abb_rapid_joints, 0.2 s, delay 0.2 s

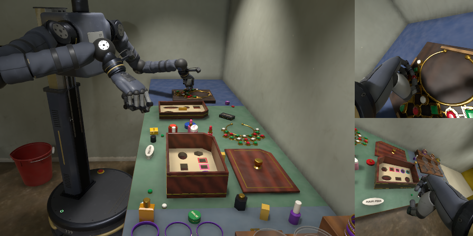R joints 33 77 -29 128 49 -79 59, 478 -364 982, 5 -2 -100, 96 -26 5, 16, tips 17 25 106, 17 68 108, 6 44 74, -10 40 66, -21 39 60. L joints 6 45 -7 104 5 -103 88, 447 498 807, 1 5 -100, -14 -99 -5, 3, tips 19 -34 106, 19 -58 108, 7 -45 63, -11 -42 56, -22 -41 51. Torso joints 682. Base. Camera 807 -1054 1290, -25 89 -39, 96 28 2
T_ROB_R: MoveAbsJ [32.6,77.2,-29.2,127.7,49.5,-78.8,59.5], vmax, fine, tool0;
T_ROB_R: g_MoveTo 15.6;
T_ROB_R: Set_thumb [17.0,25.4,106.4];
T_ROB_R: Set_index [17.2,68.3,107.6];
T_ROB_R: Set_middle [6.4,43.6,74.0];
T_ROB_R: Set_ring [-9.6,40.1,66.4];
T_ROB_R: Set_little [-21.2,38.6,59.5];
T_ROB_L: MoveAbsJ [6.4,44.5,-7.2,104.4,5.3,-103.3,88.5], vmax, fine, tool0;
T_ROB_L: g_MoveTo 2.6;
T_ROB_L: Set_thumb [18.5,-33.7,105.9];
T_ROB_L: Set_index [18.9,-58.1,108.3];
T_ROB_L: Set_middle [6.6,-44.5,62.9];
T_ROB_L: Set_ring [-10.5,-42.3,56.4];
T_ROB_L: Set_little [-21.8,-41.2,51.0];
Set_torso [681.7];
Set_base [0.0,0.0,0.0];

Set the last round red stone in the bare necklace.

T_ROB_R: g_MoveTo 15.7;
T_ROB_R: Set_thumb [16.9,25.3,106.4];
T_ROB_R: Set_index [17.3,67.9,107.4];
T_ROB_R: Set_middle [6.4,43.2,73.6];
T_ROB_R: Set_ring [-9.6,40.1,66.5];
T_ROB_R: Set_little [-21.0,39.1,59.2];
T_ROB_L: MoveAbsJ [6.3,44.7,-6.9,105.0,5.4,-103.9,88.3], vmax, fine, tool0;
T_ROB_L: g_MoveTo 9.1;
T_ROB_L: Set_thumb [18.5,-28.8,105.7];
T_ROB_L: Set_index [18.7,-62.9,107.8];
T_ROB_L: Set_middle [6.6,-44.5,62.8];
T_ROB_L: Set_ring [-10.7,-42.5,56.2];
T_ROB_L: Set_little [-21.1,-40.4,51.5];
